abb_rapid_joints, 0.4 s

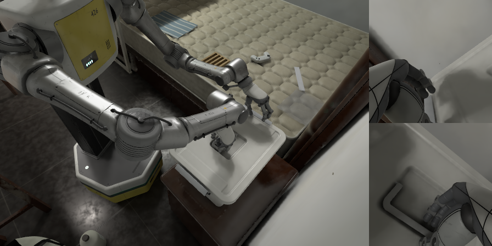R joints 76 23 -84 67 -109 72 -96, 620 26 218, -39 14 -91, 85 -32 -41, 26, tips 15 29 134, 25 72 136, 7 72 135, -11 43 71. L joints 24 22 -18 93 24 -51 7, 745 216 238, 32 -12 -94, -88 33 -34, 53, tips 13 -16 134, 25 -85 135, 7 -86 135, -11 -43 71. Torso joints 621. Base. Camera 689 -494 993, -24 56 -79, 91 41 1
T_ROB_R: MoveAbsJ [76.0,22.9,-83.9,66.8,-109.3,72.3,-96.2], vmax, fine, tool0;
T_ROB_R: g_MoveTo 26.3;
T_ROB_R: Set_thumb [15.1,29.5,134.4];
T_ROB_R: Set_index [25.4,72.0,135.5];
T_ROB_R: Set_middle [6.8,72.1,135.1];
T_ROB_R: Set_ring [-10.7,43.5,71.1];
T_ROB_L: MoveAbsJ [24.1,22.2,-18.0,93.1,23.7,-50.6,6.9], vmax, fine, tool0;
T_ROB_L: g_MoveTo 53.4;
T_ROB_L: Set_thumb [12.9,-15.9,134.4];
T_ROB_L: Set_index [25.4,-85.4,135.3];
T_ROB_L: Set_middle [7.3,-85.6,135.1];
T_ROB_L: Set_ring [-11.1,-43.0,71.1];
Set_torso [621.1];
Set_base [0.0,0.0,0.0];

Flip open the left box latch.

T_ROB_R: MoveAbsJ [75.9,22.9,-84.0,66.8,-109.6,72.1,-96.0], vmax, fine, tool0;
T_ROB_R: g_MoveTo 26.5;
T_ROB_R: Set_thumb [15.2,29.3,134.7];
T_ROB_R: Set_index [26.1,72.3,135.6];
T_ROB_R: Set_middle [6.8,72.0,135.2];
T_ROB_R: Set_ring [-10.7,43.9,71.0];
T_ROB_L: MoveAbsJ [24.6,24.0,-17.5,91.2,26.7,-49.0,5.2], vmax, fine, tool0;
T_ROB_L: g_MoveTo 58.4;
T_ROB_L: Set_thumb [12.2,-11.6,134.0];
T_ROB_L: Set_index [25.5,-85.3,134.9];
T_ROB_L: Set_middle [7.3,-85.1,135.1];
T_ROB_L: Set_ring [-11.1,-43.0,71.2];
Set_base [-0.1,-0.1,0.0];
